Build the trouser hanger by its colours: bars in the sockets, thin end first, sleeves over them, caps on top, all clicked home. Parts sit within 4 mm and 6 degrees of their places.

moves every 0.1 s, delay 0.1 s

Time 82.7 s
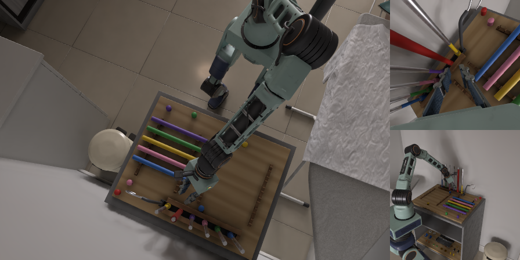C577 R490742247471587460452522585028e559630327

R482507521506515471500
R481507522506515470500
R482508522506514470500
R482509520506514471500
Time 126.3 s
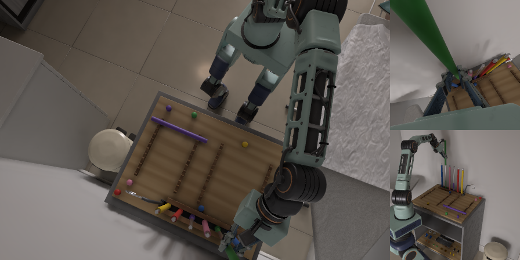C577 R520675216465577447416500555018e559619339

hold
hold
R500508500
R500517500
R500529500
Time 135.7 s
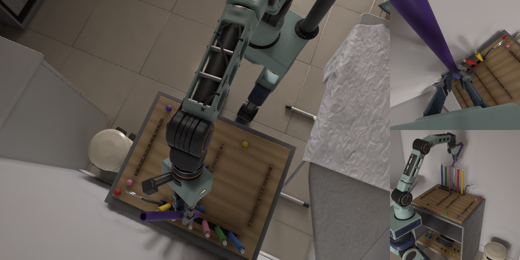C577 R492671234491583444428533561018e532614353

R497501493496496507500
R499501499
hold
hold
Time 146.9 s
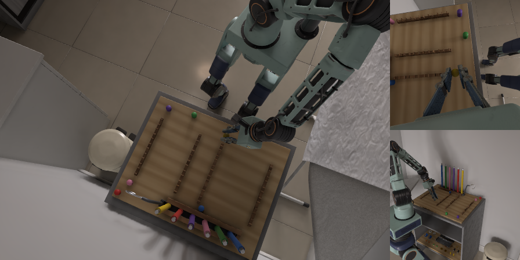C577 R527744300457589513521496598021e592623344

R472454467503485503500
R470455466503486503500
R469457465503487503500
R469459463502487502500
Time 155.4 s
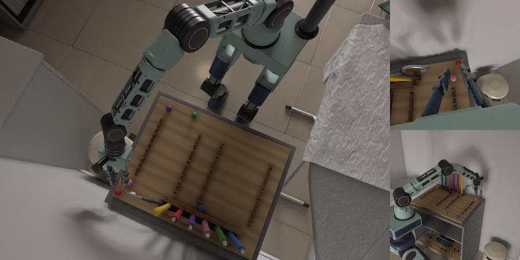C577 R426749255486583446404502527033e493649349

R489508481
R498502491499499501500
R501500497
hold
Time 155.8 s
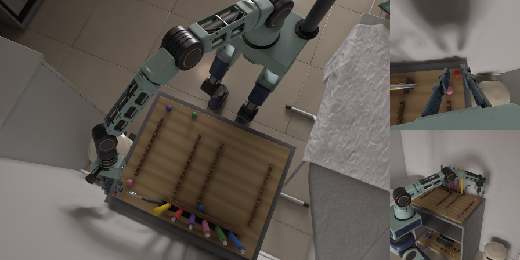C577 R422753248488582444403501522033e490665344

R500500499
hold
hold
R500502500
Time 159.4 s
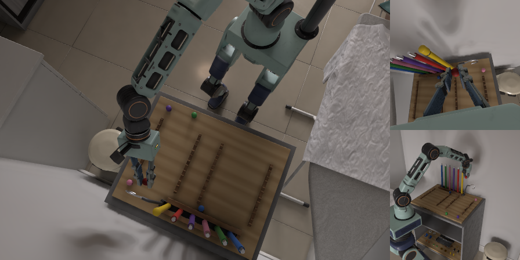C577 R463701255499579439404515522020e514618363

R535458467498500496500
R533467462497500495500
R529478459497500494500
R519495465497500494500
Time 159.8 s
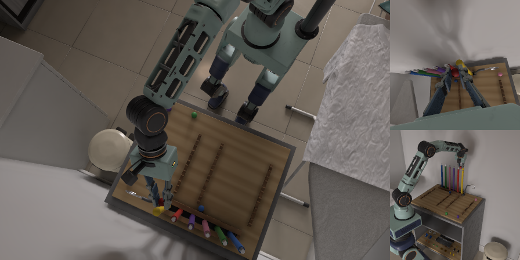C577 R478684241504578437405522522020e522616358

R509506476498500496500
R502507488498500498500
R500502496
hold
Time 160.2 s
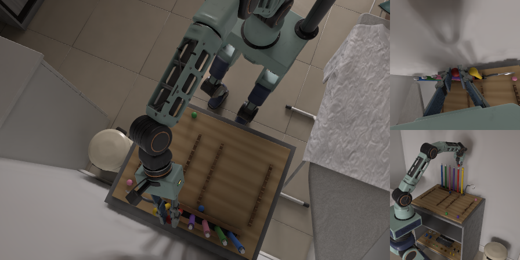C577 R482685231508576435406528521020e520620351

hold
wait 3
R499500501
hold
hold
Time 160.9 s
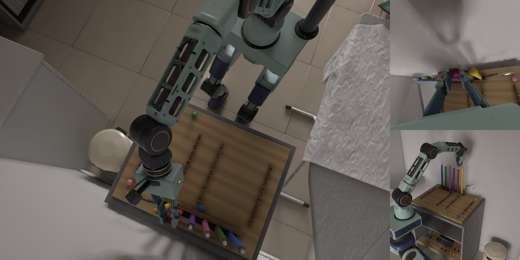C577 R482685232508576435406528521020e520620352

hold
R500503501
R500506501
R500506501
R501505500
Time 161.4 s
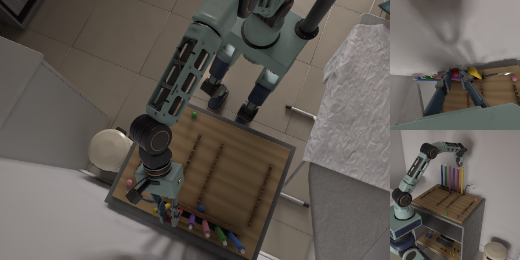C577 R482686232508576435406528521020e520620352

R502504499
R502503499
R503502499
R503502499501500501500
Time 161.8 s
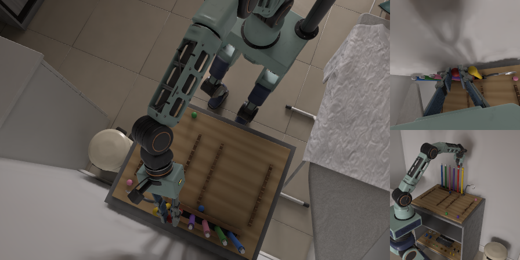C577 R482688232508576435406528521020e520621352

R504502498503500507500
R504502498506500514500
R504502499507500517500
R502501499507500516500
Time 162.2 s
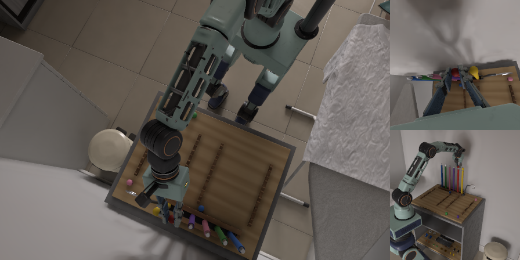C577 R484689231500579439404517522020e525619350

R500501500505500510500
hold
hold
hold
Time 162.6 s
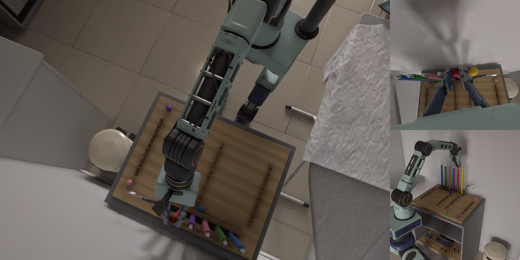C577 R484690231487582444403500523020e531618347

R499504500
R499509500
R500512500
R500511500
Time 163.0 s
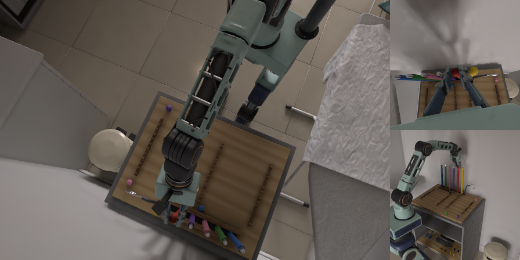C577 R484691231488582444403501523020e531618347

R499512501
hold
R499507500
R499503501
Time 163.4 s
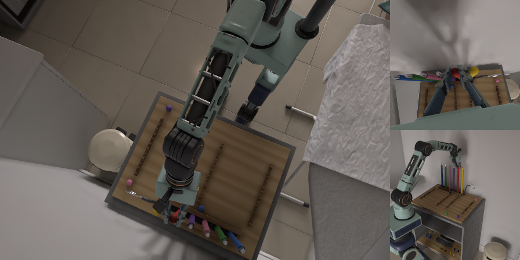C577 R484692231487581443403501523020e531618347

R499500500
R499498500
hold
hold
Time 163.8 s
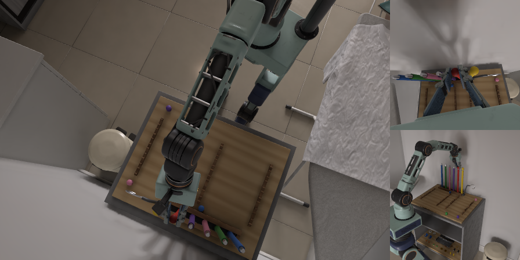C577 R484692231488582444403501523020e531618347

R500498501
hold
R500498501500500500512
hold
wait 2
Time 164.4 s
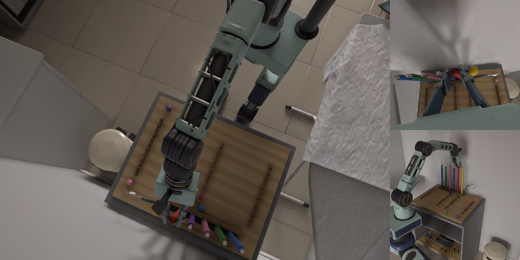C577 R484691231488582444403501523029e531618347

R501501500
R502499506
R503498513
R505497524500498500500
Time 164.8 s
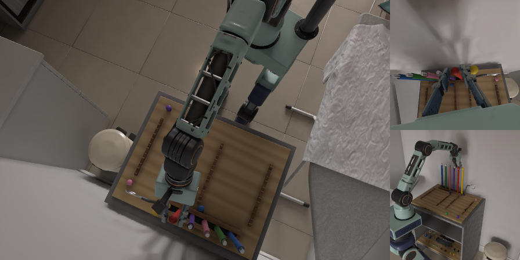C577 R484691232488582444403501523033e531617348

R506498533501496500500
R502507543502493500500
R499519549503490500500
R494527551504489500500
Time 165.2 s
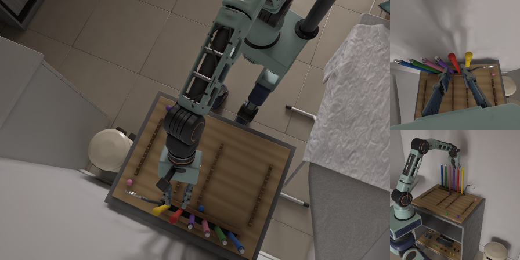C577 R486691246490583444401500517033e533611359

R492530552504490500500
R491533553503491500500
R490533553503492500500
R490534552503493500500
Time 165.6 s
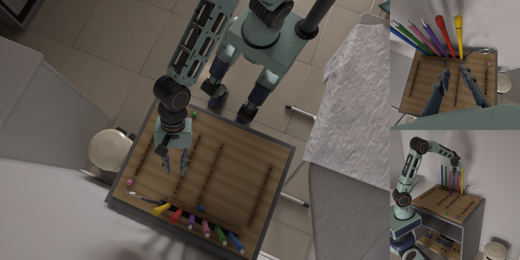C577 R483704269498585447400499502033e529607371

R490534552503493499500
R490535552503493499500
R490534551502493500500
R490535551503493500500e484505512
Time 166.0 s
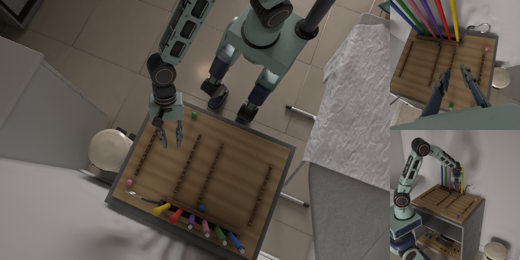C577 R479719292504586450400499491033e524607379

R490536551503493500500e482507511
R490537551503492500500
R489537550503492501500
R490538547503490501500
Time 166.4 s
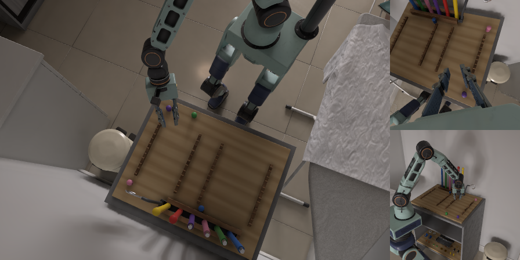C577 R474735314509588453402500480033e515611385

R492538542504489500500
R494531531504491500500
R496521519503493500500
R498510509502496501500
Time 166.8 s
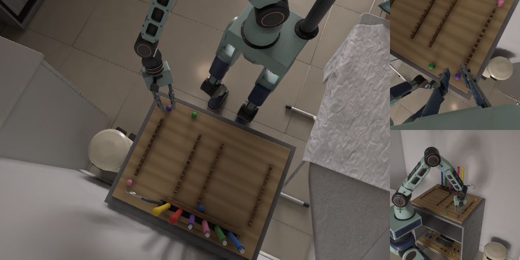C577 R471750332515590458406500466033e503618390

hold
hold
hold
hold
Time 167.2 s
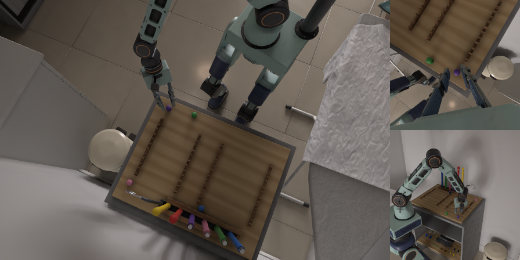C577 R470753334516590460407500463033e502619390

R500510500
R500520500
R500523499
R500519500
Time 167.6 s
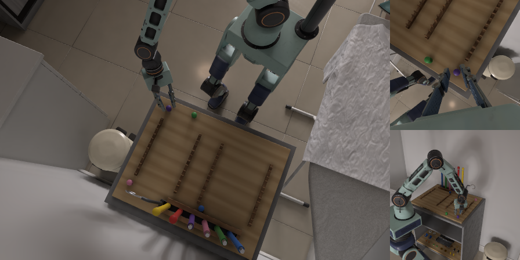C577 R470757334516590461407500463033e499622390

R500514500
R499509500500500500500
R500505500
hold
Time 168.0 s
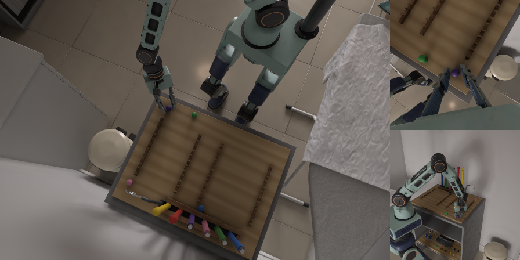C577 R470764334516590460407501463033e494626390

hold
R500500500500500500467
hold
hold
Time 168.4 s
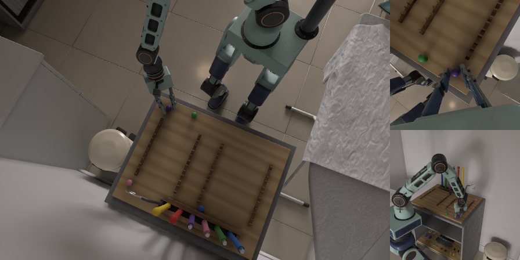C577 R470764334517590461407501463029e494627390

hold
hold
hold
hold
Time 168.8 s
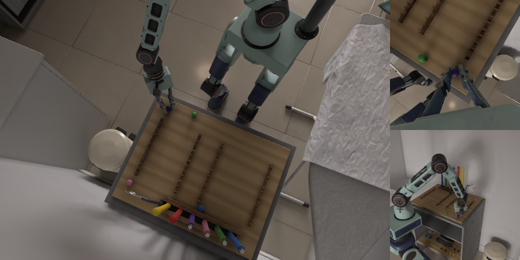C577 R470764334517590461407501463022e494627390

hold
R500493500
R500483499
R502469493499502498500
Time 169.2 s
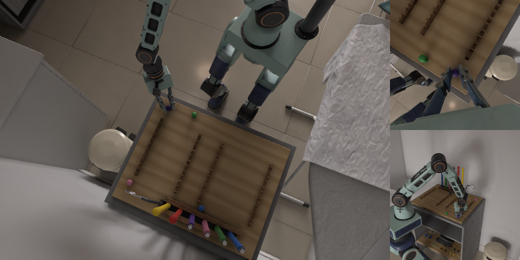C577 R470762334516590460407501463021e495626391

R505457484499504497500
R507453473499504496500
R510454463499504496500
R511458457499504496500
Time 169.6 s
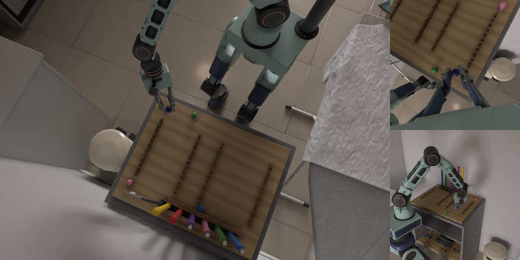C577 R473744325518589459405504468021e505617388

R512459454499504496500
R512461453499504496500
R512463452499504497500
R512464450498504497500
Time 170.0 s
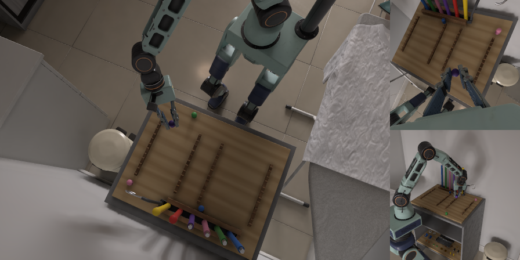C577 R478726305520588457404509474021e515611382

R512465450498503497500
R512466449499503497500
R512467448499503498500
R512468448498504498500
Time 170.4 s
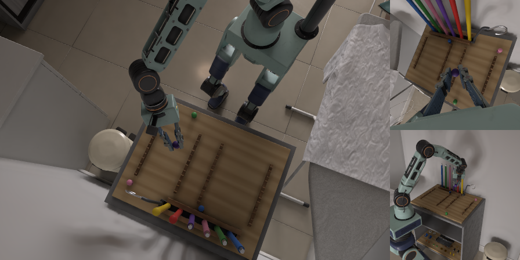C577 R483711283522587455403513478021e519611375

R512469449498504497500
R512470447499503497500
R511471446499504497500
R511472446498504497500
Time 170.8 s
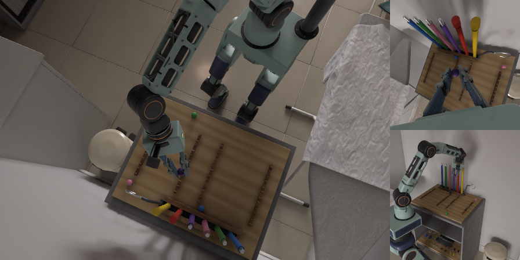C577 R489697261523586454403517483021e520614365

R510473445498504497500
R508478444498505496500
R507484445498506496500
R503491457497506496500
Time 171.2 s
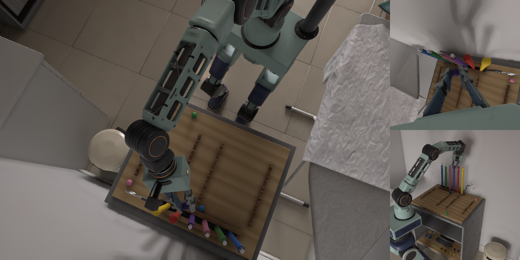C577 R493686237524584451403522490021e518623349

R501497471497505497500
R498498487
R499499496
hold
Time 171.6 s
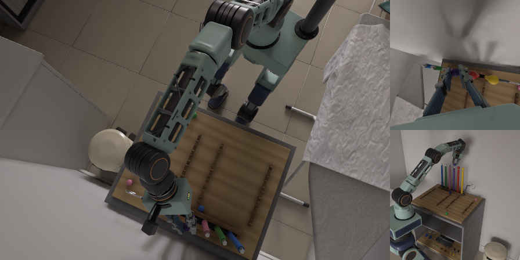C577 R493685226524582448403525495021e517633339

hold
hold
R499503499
R500505498
R500506499
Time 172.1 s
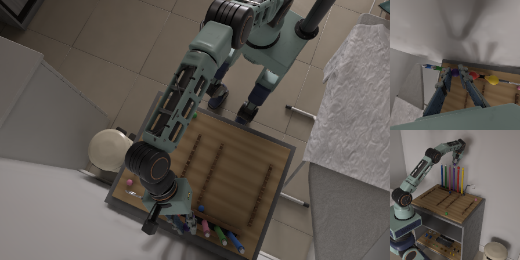C577 R493685226524582448403525494021e517633339

R501505500
R501503500
R502503499
R503503498
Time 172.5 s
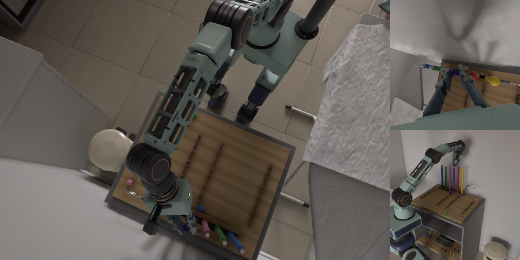C577 R494688225524582448403525494021e517633339

R503502498501500501500
R504502499503500507500
R505502498506500513500
R504502498507501516500
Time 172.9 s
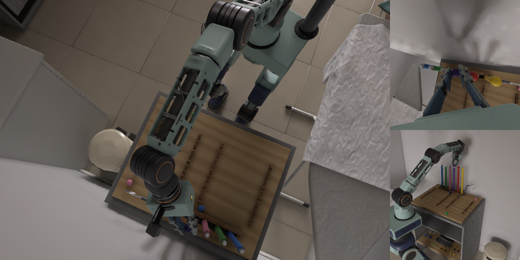C577 R494689225521584450402521495021e519632339

R503502499507500516500
R502501500504500510500
hold
R499500500
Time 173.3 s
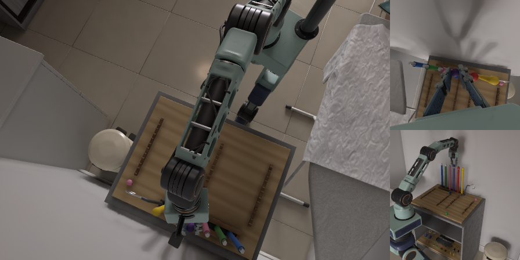C577 R496689225502590457400501496021e528630335

R499500500500500500500
R500501500
R500505500
R500509500
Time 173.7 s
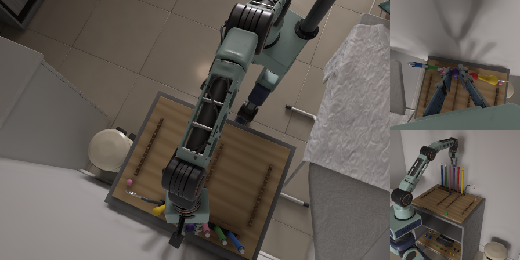C577 R496689225502590457400501497021e528630335

R500511500
R500511501
R500512500
R499512499
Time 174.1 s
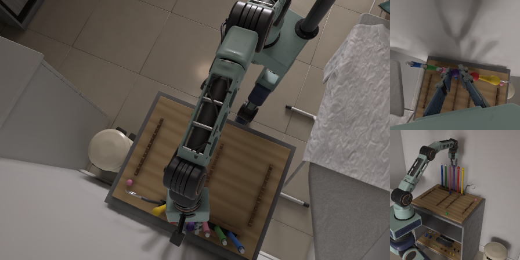C577 R496691225502590456400500497021e528629336

R499508499
R500503500
R500500500
R500499499
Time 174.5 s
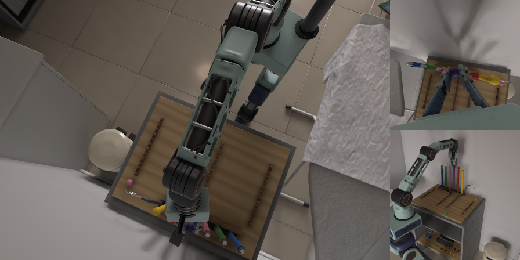C577 R496691225502590457400501497021e528630335

R500498500
hold
hold
hold
R500498500500500500511
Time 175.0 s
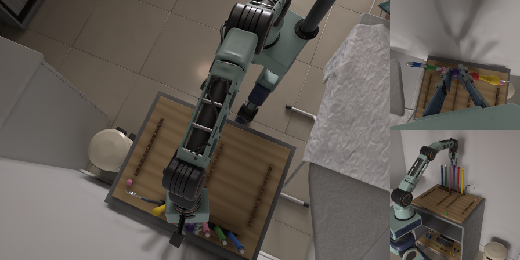C577 R496691225502590457400501497021e528630335

hold
hold
hold
R500501503
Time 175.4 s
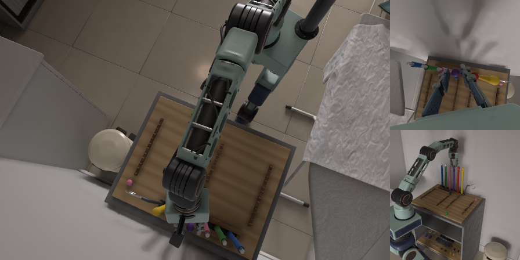C577 R496691225502590457400501497033e528630335

R500499510
R500496520
R500495531500501500500
R498501541500503500500
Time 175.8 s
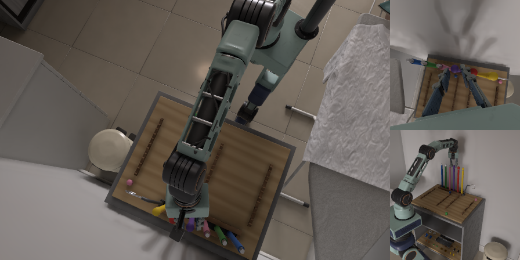C577 R496690229502590457400501497033e528626339

R494511548500506500500
R486523547501508500500
R475534541501508500500
R465541532501508499500
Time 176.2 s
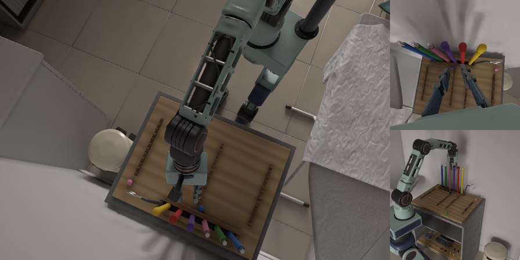C577 R493695248498590457400500505033e532613355

R459544526501507499500
R456544520501506500500
R455543516501506500500
R455543512500507500500
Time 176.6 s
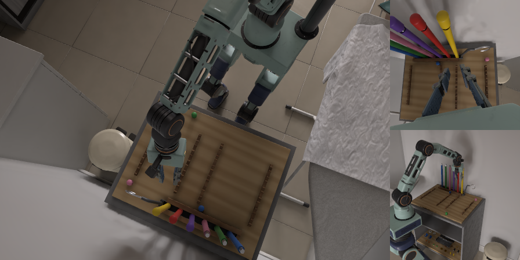C577 R476713260494590458401501516033e524616356

R454543508500507501500
R453544505500506501500
R453543501500506501500
R454543496500507500500
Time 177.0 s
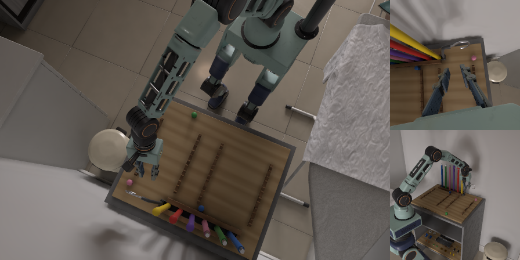C577 R455732264490591459403501525033e511627351

R455542489500509500500
R464535484499508501500
R476523484499506501500
R488511489500504501500
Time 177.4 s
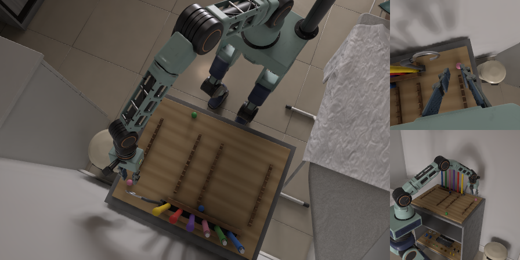C577 R436750260486591460407502536033e500646343

R495504494
hold
R501499500499500501500
hold
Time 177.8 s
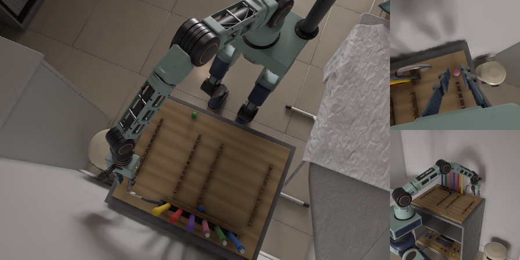C577 R433753257484591461408501539033e499652340

hold
hold
hold
R500510500
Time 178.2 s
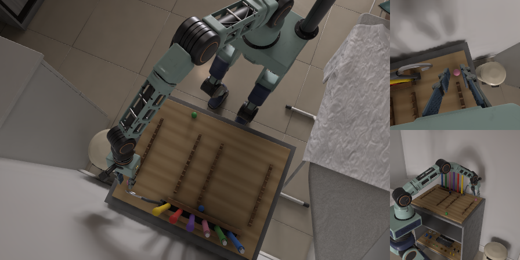C577 R433753257484590460408501539033e499651340

R500520500
R500523500
R500518499
R500514500
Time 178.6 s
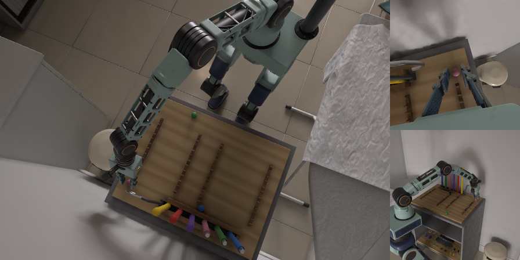C577 R433761257484590460408501539033e498654339

R500509500
R500505500
hold
R500501500
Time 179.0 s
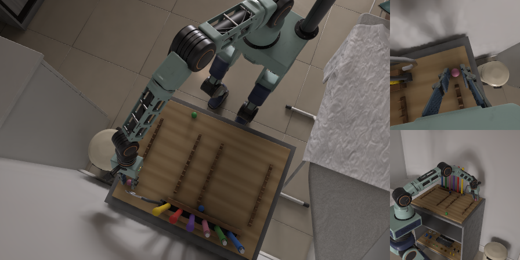C577 R433764257484590460408501539033e497657339

R500500500501500500467
hold
hold
hold
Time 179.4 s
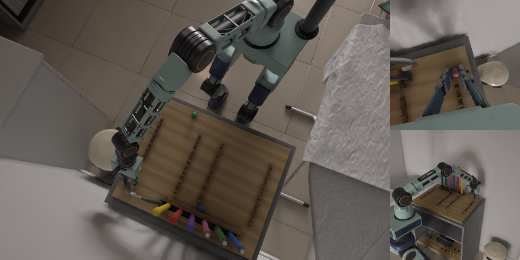C577 R433764257484591461408500539022e497657338

hold
hold
hold
hold
